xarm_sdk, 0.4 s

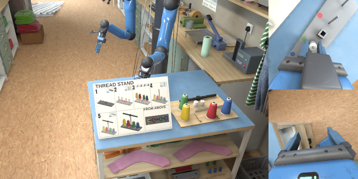R 429 -246 953, 41 -2 -91, -58 -78 -24, 94. L 628 380 901, 43 0 -90, -1 -100 -1, 32. Base. Camera 1669 1296 1836, -62 -56 -54, -68 74 2
right.set_servo_cartesian([429.4, -246.1, 952.8, -165.0, -19.3, -41.6])
right.set_gripper_position(850)
left.set_servo_cartesian([627.9, 379.7, 900.7, -179.6, -25.6, -0.9])
left.set_gripper_position(289)
base.move(0.0, 0.0, 0.0)

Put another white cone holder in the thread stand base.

right.set_servo_cartesian([429.9, -245.9, 952.8, -165.1, -19.3, -41.6])
left.set_servo_cartesian([628.8, 380.0, 906.3, -179.6, -25.6, -0.9])
left.set_gripper_position(424)
base.move(0.0, 0.2, 0.0)
